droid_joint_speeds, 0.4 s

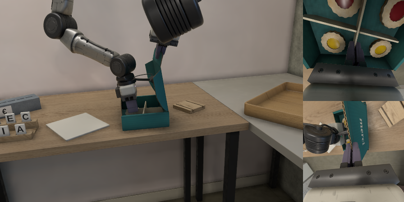R joints 9 32 -59 122 41 -81 -7, 237 -51 1047, -13 39 -91, 93 -26 -24, 2. L joints -18 6 -49 87 -15 -63 32, 143 5 839, 13 -6 -99, -36 -93 1, 2. Torso joints 652. Base. Camera -139 -894 1181, 35 88 -32, 92 -39 -4

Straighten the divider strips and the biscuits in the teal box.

[0.00, 0.00, 0.00, 0.00, 0.00, 0.00, 0.00, 1.00, -0.05, -0.06, 0.06, -0.01, -0.07, 0.00, 0.15, 1.00, 0.000, 0.000, 0.000, 0.000]
